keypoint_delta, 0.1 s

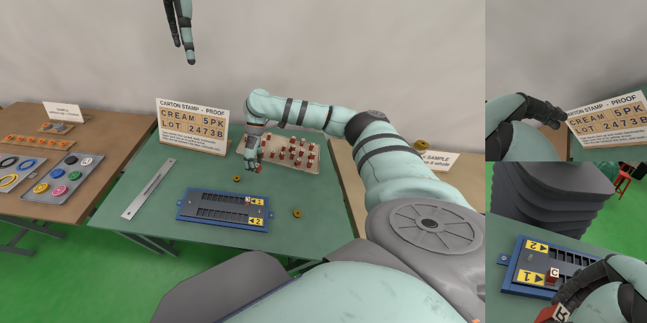R 63 447 349, 30 95 -1, -55 17 -82, 13, tips 13 26 104, 20 52 105, 5 52 105. L -102 100 346, 0 100 0, 39 0 -92, 81, tips 13 10 103, 20 -89 104, 5 -89 105. Base. Head -23 47. Camera 571, 2 77 63, 100 -3 0

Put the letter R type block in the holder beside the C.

R459504437499498515525494531t501514495i499493498m500493497 L500500500i500500500m500500500 B500500500
